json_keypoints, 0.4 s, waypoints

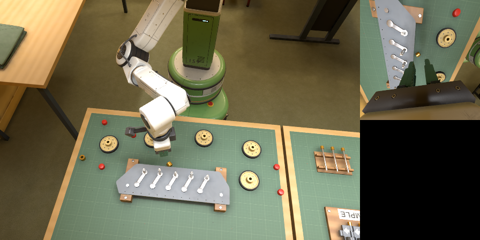R 811 -9 138, -2 3 -100, -92 -39 0, 26. Base. Camera 1162 107 949, -50 -9 -86, -20 98 1
{"arm": {"points": [813.3, -13.6, 258.3, 832.5, -0.6, 138.4, 790.0, -18.4, 138.5]}, "base": [0.0, 0.0, 0.000]}

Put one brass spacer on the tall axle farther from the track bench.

{"arm": {"points": [800.0, -41.3, 255.4, 822.3, -9.1, 139.7, 776.3, -10.5, 139.6]}}
